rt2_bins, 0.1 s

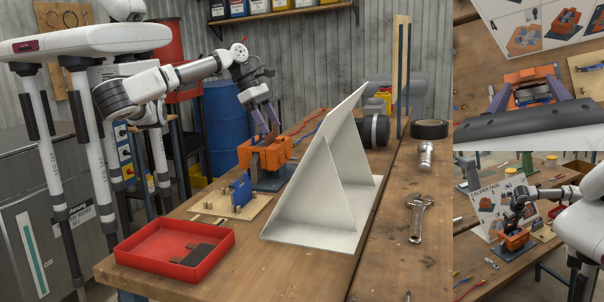R 686 1 159, 42 -1 -91, 0 -100 0, 71. Base. Camera 1107 -962 400, -49 82 -28, 87 48 -11

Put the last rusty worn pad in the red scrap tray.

0 127 124 141 128 128 128 112 128 128 128
